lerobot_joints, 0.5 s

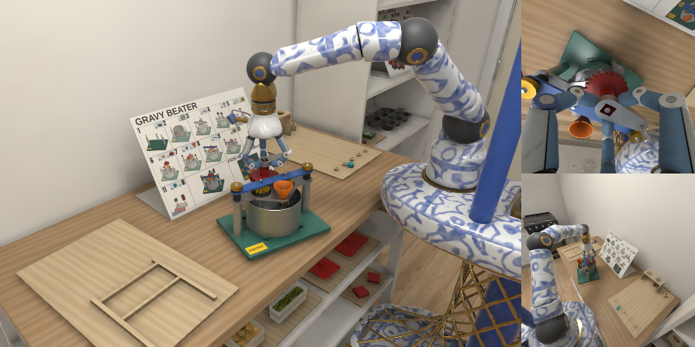R joints -77 43 -45 77 28 73 135, 412 398 1053, 1 -5 -100, -24 -97 5, 34, tips 0 -24 132, 22 12 132, -22 13 132. Torso joints 584. Base. Camera -197 1098 1526, 59 -66 -47, -75 -67 0
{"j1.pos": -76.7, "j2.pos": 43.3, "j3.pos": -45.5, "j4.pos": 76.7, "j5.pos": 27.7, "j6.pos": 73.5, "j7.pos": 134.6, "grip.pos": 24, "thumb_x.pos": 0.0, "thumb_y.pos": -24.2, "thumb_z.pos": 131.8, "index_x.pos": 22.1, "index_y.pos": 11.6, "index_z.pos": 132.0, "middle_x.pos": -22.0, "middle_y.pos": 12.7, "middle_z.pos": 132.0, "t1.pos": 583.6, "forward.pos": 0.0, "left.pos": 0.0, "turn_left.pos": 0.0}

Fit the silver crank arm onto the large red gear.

{"j1.pos": -76.1, "j2.pos": 43.2, "j3.pos": -45.0, "j4.pos": 76.9, "j5.pos": 28.4, "j6.pos": 73.3, "j7.pos": 134.2, "grip.pos": 13, "thumb_x.pos": 0.0, "thumb_y.pos": -22.8, "thumb_z.pos": 131.2, "index_x.pos": 9.6, "index_y.pos": 8.8, "index_z.pos": 125.4, "middle_x.pos": -10.8, "middle_y.pos": 11.0, "middle_z.pos": 126.4, "t1.pos": 583.7, "forward.pos": 0.0, "left.pos": 0.0, "turn_left.pos": 0.0}
